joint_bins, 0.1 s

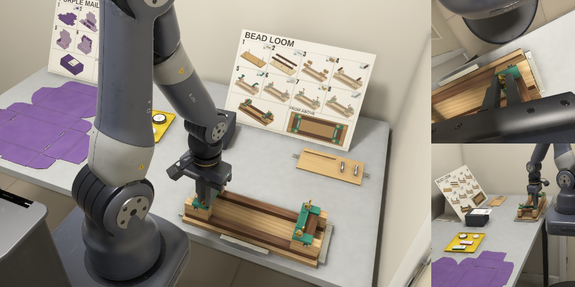R joints 23 20 132 0 28 167, 266 -87 93, -1 0 -100, 16 99 0, 12. Torso joints 539. Base. Camera -317 -341 789, 72 28 -64, 38 -92 2

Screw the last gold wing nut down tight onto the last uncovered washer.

128 128 128 128 128 128 0 128 128 128 128
